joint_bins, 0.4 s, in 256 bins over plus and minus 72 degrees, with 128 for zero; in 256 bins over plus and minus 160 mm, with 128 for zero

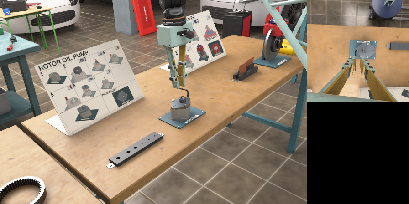R joints 28 53 78 -2 52 -22, 823 -438 136, -7 0 -100, 8 100 0, 20. Torso joints 164. Base. Camera 60 378 644, 66 -58 -47, -68 -73 -6

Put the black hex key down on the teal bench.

129 128 128 125 132 128 29 128 128 128 128
